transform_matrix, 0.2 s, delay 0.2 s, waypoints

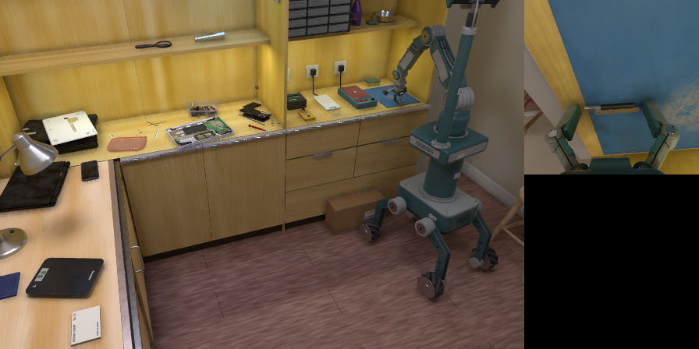R 514 -118 6, 0 -15 -99, 98 -20 3, 68. Base. Camera -1273 1766 1141, 74 -38 -56, -47 -88 -2
matrix: 0.199 0.980 0.002 0.514 0.968 -0.197 -0.153 -0.118 -0.150 0.032 -0.988 0.006; gripper: 0.068
base: 0.000 0.000 0.000

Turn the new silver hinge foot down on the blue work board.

matrix: 0.211 0.977 -0.002 0.514 0.965 -0.209 -0.160 -0.118 -0.157 0.032 -0.987 0.004
